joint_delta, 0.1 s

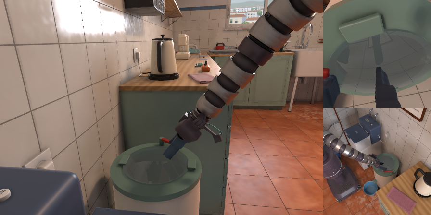R joints -81 19 35 21 29 3 -101, 375 561 645, 6 58 -81, -99 12 1, 74. Torso joints 75. Camera -290 471 1048, 94 16 -31, 15 -99 -3

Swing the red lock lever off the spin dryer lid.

R577505467503525514487502 T498
